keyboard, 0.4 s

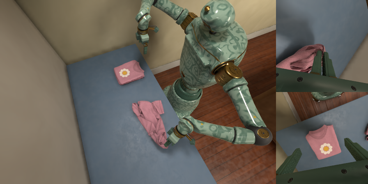R 20 671 711, 0 100 0, 27 0 -96, 110. L 157 845 78, -41 82 -39, -61 -57 -56, 5. Base. Camera 971, -2 89 46, 100 2 0

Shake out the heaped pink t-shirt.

L> d22 f30 s51 i3 q2 l4 z2
